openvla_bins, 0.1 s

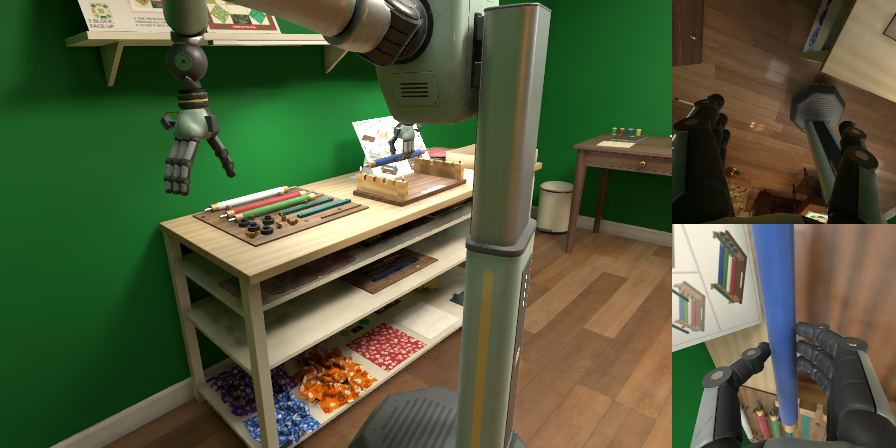R 263 -291 1846, -18 82 55, 66 51 -55, 26, tips 0 -23 145, 23 21 146, 0 20 146, -23 20 146. L -280 -98 924, 5 94 34, 53 -31 79, 126, tips 0 76 145, 23 -74 147, 0 -74 147, -23 -74 147. Base. Camera 503, -5 -94 -34

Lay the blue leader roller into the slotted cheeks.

128 130 129 129 128 127 21 128 128 128 128 128 128 128 128 128 128 128 128 128 128 128 128 128 128 255 128 128 128 128 128 128 128 128 128 128 128 128 128 128 128
